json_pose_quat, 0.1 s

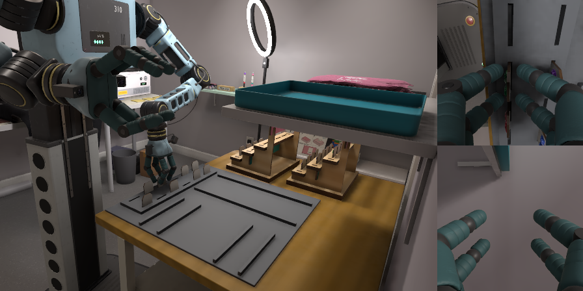R 552 -390 403, 99 14 -1, 1 0 100, 48, tips 18 -32 131, 19 32 131, -19 32 131, -19 -32 131. L 263 46 42, 12 -2 -99, 98 -18 12, 13, tips 19 14 131, 19 -15 131, -19 -14 131, -19 14 131. Base. Camera 785 -735 470, -36 88 -31, 92 40 5
{"right": {"position": [0.552, -0.390, 0.403], "rotation": [0.461, 0.466, 0.535, 0.533], "gripper": 0.048, "thumb": [0.018, -0.032, 0.131], "index": [0.019, 0.032, 0.131], "middle": [-0.019, 0.032, 0.131], "ring": [-0.019, -0.032, 0.131]}, "left": {"position": [0.263, 0.046, 0.042], "rotation": [0.047, 0.767, 0.639, 0.040], "gripper": 0.013, "thumb": [0.019, 0.014, 0.131], "index": [0.019, -0.015, 0.131], "middle": [-0.019, -0.014, 0.131], "ring": [-0.019, 0.014, 0.131]}, "base": [0.000, 0.000, 0.000]}

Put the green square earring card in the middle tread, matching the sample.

{"right": {"rotation": [0.461, 0.466, 0.534, 0.534], "middle": [-0.019, 0.033, 0.131]}, "left": {"position": [0.263, 0.047, 0.042], "thumb": [0.019, 0.014, 0.130], "middle": [-0.019, -0.014, 0.130]}}
